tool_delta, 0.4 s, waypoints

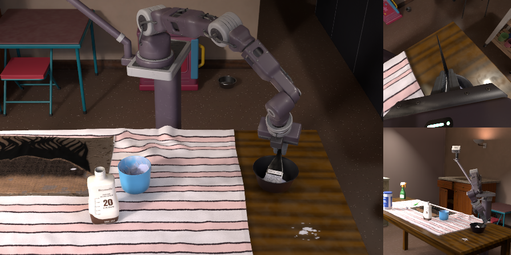R 269 859 1207, 18 86 49, 94 0 -34, 12. Camera 943, 0 54 84, 100 -1 0

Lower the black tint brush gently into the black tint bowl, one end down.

R491500508500501500494
